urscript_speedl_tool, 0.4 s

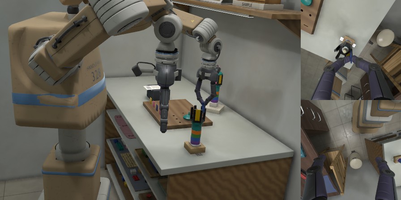R 50 347 853, 0 100 0, 1 0 100, 126, tips 0 -74 146, 0 74 147. L 244 468 1324, -1 100 1, 76 2 -65, 0, tips 0 8 145, 0 -6 146. Base. Camera 701, 2 34 94, 100 -5 0

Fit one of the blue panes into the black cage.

speedl(in_tool([0.000, 0.000, 0.000, 0.00, 0.00, 0.00]), a=5) # right
rq_move(0) # right
set_thumb([0.000, 0.000, 0.000]) # right
set_index([0.000, 0.000, 0.000]) # right
speedl(in_tool([0.000, 0.002, 0.065, 0.00, 0.00, 0.00]), a=5) # left
rq_move(255) # left
set_thumb([0.000, 0.000, 0.000]) # left
set_index([0.000, 0.000, 0.000]) # left
set_base([0.000, 0.000, 0.000])
